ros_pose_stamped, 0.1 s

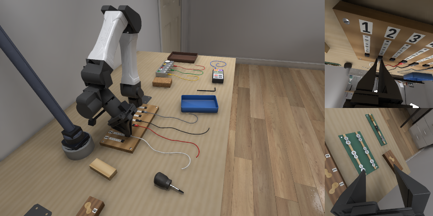R 315 -355 110, 54 43 -73, 84 -22 49, 75. L 143 110 30, 59 5 -81, -9 100 0, 9. Camera 484 -270 512, -36 71 -60, 91 41 -6
right_pose: {position: {x: 0.3155, y: -0.3549, z: 0.1103}, orientation: {x: 0.690, y: 0.623, z: 0.369, w: 0.022}}
right_gripper: {position: 0.0750}
left_pose: {position: {x: 0.1427, y: 0.1101, z: 0.0295}, orientation: {x: -0.042, y: 0.949, z: 0.014, w: 0.312}}
left_gripper: {position: 0.0088}

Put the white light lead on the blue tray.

left_pose: {position: {x: 0.1487, y: 0.1111, z: 0.0298}, orientation: {x: -0.047, y: 0.947, z: 0.015, w: 0.319}}
left_gripper: {position: 0.0000}
